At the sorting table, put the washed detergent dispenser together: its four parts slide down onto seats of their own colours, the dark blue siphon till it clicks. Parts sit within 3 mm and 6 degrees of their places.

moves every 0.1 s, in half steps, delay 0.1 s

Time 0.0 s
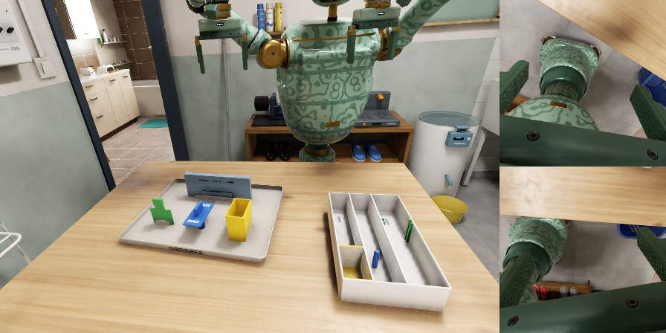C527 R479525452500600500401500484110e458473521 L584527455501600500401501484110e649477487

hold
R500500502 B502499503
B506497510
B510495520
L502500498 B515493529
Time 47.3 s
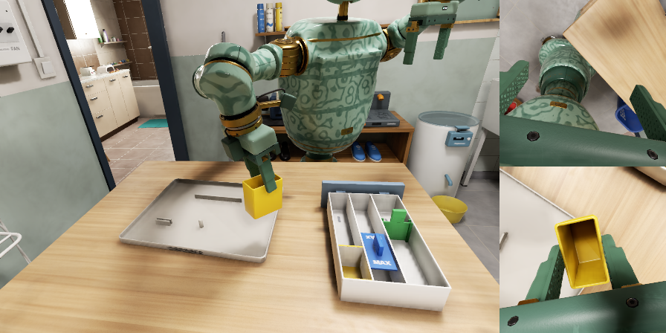C527 R502569364523597513547501412040e476527427 L611527437500600501411501455110e663477487

R538498472500562500500e505492495
R538498470498562500500
R538498470498564498500
R538498470500564498500
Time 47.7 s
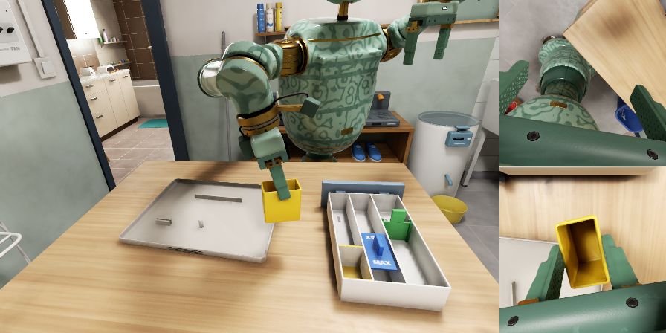C527 R510569357525597501501501400040e478526426 L611527437500600501411501455110e663477487

R538498472500562500500
R536498472500562500500
R536498472498564500500
R536498470498564500500
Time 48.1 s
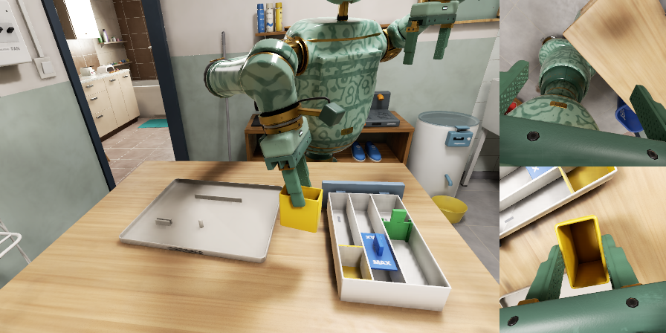C527 R518569350523597489455501411040e481526424 L611527437500600501411501455110e663477487

R536498472500564498500
R534498472500564498500
R534498472500562500500
R534498472500562500500
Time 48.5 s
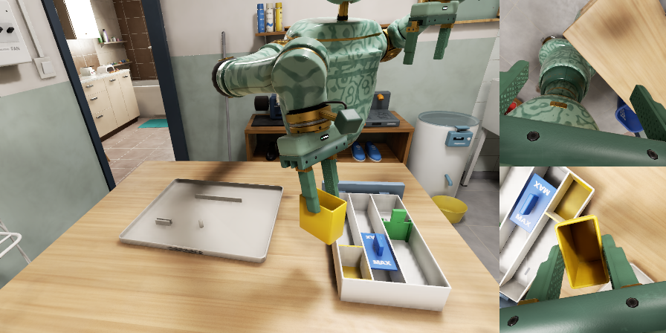C527 R526569344515597480418500442040e487525420 L611527437500600501411501455110e663477487

R532500473500564500500
R532502475498562500500e551486478
R531506477498560500500
R527514480500550500500
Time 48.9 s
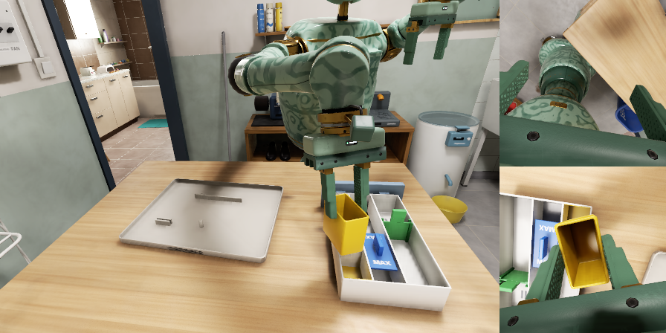C527 R533569338503597475401500486040e498523415 L611527437500600501411501455110e663477487

R522524484500540500500
R513528492500524500500
R504524497
R500514502500502500500
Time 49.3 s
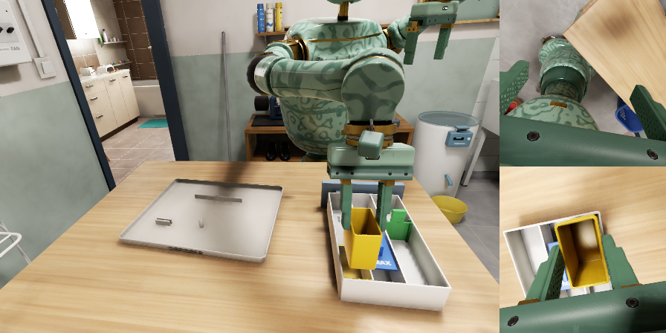C527 R538574334495597476401499516040e508524412 L611527437500600501411501455110e663477487

hold
hold
hold
hold
R496502503
